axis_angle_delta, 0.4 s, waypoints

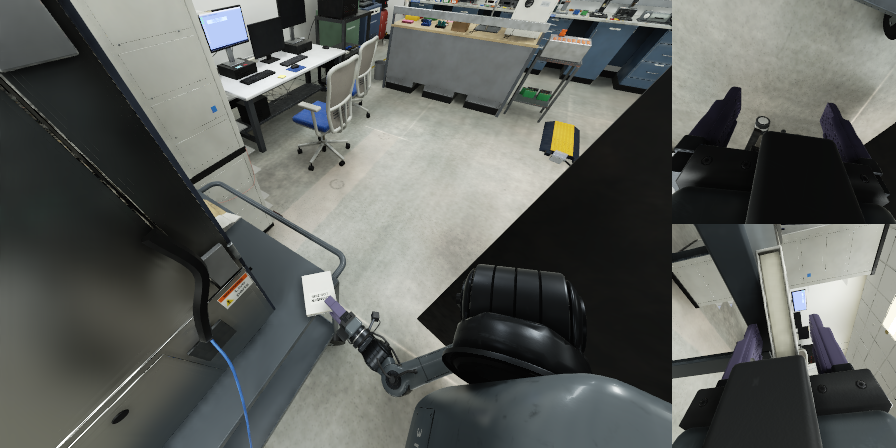R 332 -278 962, 95 -31 0, 0 0 100, 56. L 205 248 847, 0 0 -100, 0 -100 0, 94. Base. Head -62 52. Camera 195 -66 1725, 29 -54 -79, -88 -47 0

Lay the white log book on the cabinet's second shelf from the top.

right position: 0.0 0.0 0.0; gripper: 1.2
left position: 0.0 0.0 0.0
